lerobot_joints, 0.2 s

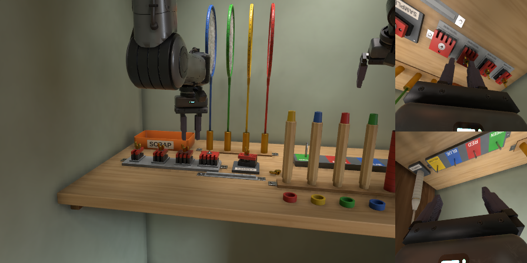R joints -2 19 0 123 -70 -79 88, 461 -255 268, 57 -8 -82, 16 99 2, 94. L joints 2 1 -3 91 26 -93 -3, 440 268 97, 0 0 -100, -34 94 0, 32. Torso joints 534. Base. Camera -450 80 318, 96 18 -22, 19 -98 1
{"right_j1.pos": -1.7, "right_j2.pos": 18.5, "right_j3.pos": 0.1, "right_j4.pos": 123.1, "right_j5.pos": -69.6, "right_j6.pos": -78.8, "right_j7.pos": 88.4, "right_grip.pos": 100, "left_j1.pos": 2.1, "left_j2.pos": 1.2, "left_j3.pos": -3.1, "left_j4.pos": 90.7, "left_j5.pos": 25.9, "left_j6.pos": -92.8, "left_j7.pos": -2.9, "left_grip.pos": 34, "t1.pos": 533.6, "forward.pos": 0.0, "left.pos": 0.0, "turn_left.pos": 0.0}

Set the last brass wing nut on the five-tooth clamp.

{"right_j1.pos": -1.7, "right_j2.pos": 18.5, "right_j3.pos": 0.1, "right_j4.pos": 123.1, "right_j5.pos": -69.6, "right_j6.pos": -78.8, "right_j7.pos": 88.4, "right_grip.pos": 100, "left_j1.pos": 1.5, "left_j2.pos": 1.1, "left_j3.pos": -5.9, "left_j4.pos": 92.0, "left_j5.pos": 18.1, "left_j6.pos": -93.8, "left_j7.pos": -11.9, "left_grip.pos": 57, "t1.pos": 533.6, "forward.pos": 0.1, "left.pos": 0.0, "turn_left.pos": 0.0}
